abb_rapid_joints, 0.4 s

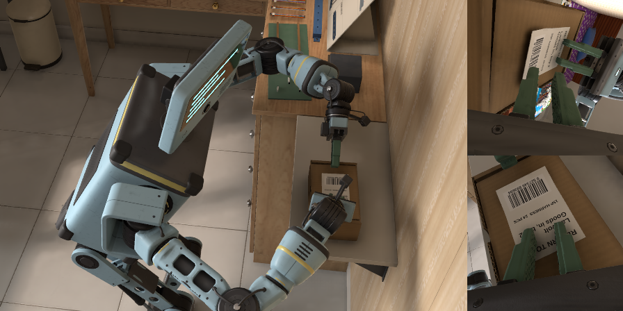R joints 111 40 -66 98 -74 61 -23, 564 -62 100, 17 77 -61, 98 -22 0, 22. L joints 125 40 -83 91 -49 56 45, 558 48 126, 2 -83 -55, 1 -55 84, 16. Torso joints 373. Base. Camera 393 -1141 1417, -7 67 -74, 99 11 1
T_ROB_R: MoveAbsJ [111.1,40.2,-65.7,98.0,-74.4,60.9,-23.2], vmax, fine, tool0;
T_ROB_R: g_MoveTo 22.0;
T_ROB_L: MoveAbsJ [124.6,39.5,-82.6,90.8,-48.9,56.1,45.0], vmax, fine, tool0;
T_ROB_L: g_MoveTo 16.2;
Set_torso [373.3];
Set_base [0.0,0.0,0.0];

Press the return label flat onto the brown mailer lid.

T_ROB_R: MoveAbsJ [112.5,39.1,-65.7,97.6,-74.6,61.9,-21.6], vmax, fine, tool0;
T_ROB_L: MoveAbsJ [129.2,47.7,-81.4,94.6,-47.7,60.0,43.0], vmax, fine, tool0;
T_ROB_L: g_MoveTo 65.9;
Set_base [-0.1,0.0,0.0];
